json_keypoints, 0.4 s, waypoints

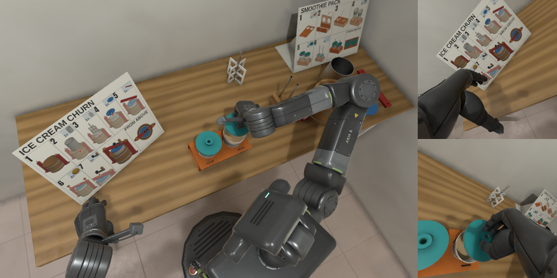R 398 -243 193, 1 -1 -100, 80 -60 1, 18, tips 15 32 123, 22 65 125, 3 65 125, -13 60 122, -27 62 109. L 379 283 195, 0 0 -100, -99 17 0, 96, tips 15 12 123, 21 -104 125, 4 -106 125, -13 -107 121, -28 -104 102. Base. Camera 170 149 949, 29 -32 -90, -62 -78 8
{"right": {"points": [397.1, -242.0, 313.3, 382.4, -231.9, 193.1, 413.1, -254.8, 193.5], "thumb": [15.5, 32.0, 123.3], "index": [22.1, 65.4, 125.2], "middle": [3.3, 65.2, 124.9], "ring": [-12.6, 59.9, 121.9], "little": [-27.1, 61.5, 109.1]}, "left": {"points": [378.7, 283.0, 315.3, 321.7, 292.7, 195.2, 436.1, 273.4, 195.4], "thumb": [14.9, 12.1, 123.0], "index": [21.2, -104.2, 124.8], "middle": [4.2, -106.5, 125.4], "ring": [-12.7, -107.0, 121.2], "little": [-27.7, -104.2, 102.3]}, "base": [0.0, 0.0, 0.000]}

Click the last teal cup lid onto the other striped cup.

{"right": {"points": [394.3, -231.6, 313.3, 384.1, -225.5, 193.4, 403.4, -239.1, 193.3], "thumb": [16.5, 57.0, 113.3], "index": [20.6, 45.7, 118.3], "middle": [4.1, 54.6, 120.8], "ring": [-12.6, 60.8, 121.9], "little": [-27.2, 62.4, 109.1]}, "left": {"points": [378.3, 282.3, 315.4, 322.0, 292.1, 195.0, 436.2, 271.9, 195.9], "thumb": [15.5, 12.3, 123.4], "index": [21.2, -105.7, 124.6], "middle": [4.2, -106.3, 124.9], "ring": [-12.6, -106.8, 121.2], "little": [-27.7, -104.2, 102.5]}, "base": [0.1, 0.3, 0.000]}
